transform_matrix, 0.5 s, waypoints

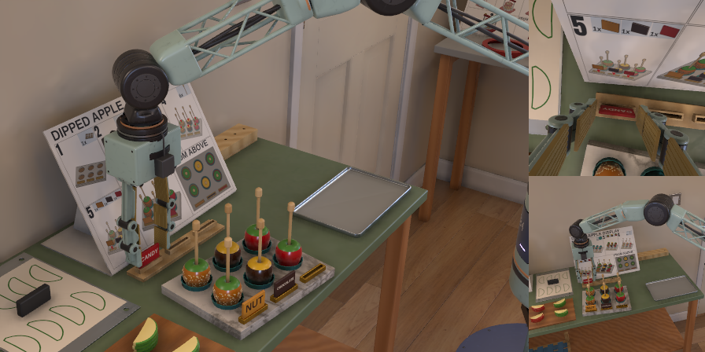R 967 408 58, 0 -1 -100, -54 -84 1, 66. Base. Camera 687 1727 918, 4 -88 -47, -100 -6 3
matrix: 0.845 -0.535 -0.005 0.967 -0.535 -0.845 -0.005 0.408 -0.001 0.007 -1.000 0.058; gripper: 0.066
base: 0.000 0.000 0.000

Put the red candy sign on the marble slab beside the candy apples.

matrix: 0.845 -0.535 -0.002 0.967 -0.535 -0.845 -0.004 0.408 0.000 0.004 -1.000 0.050; gripper: 0.040
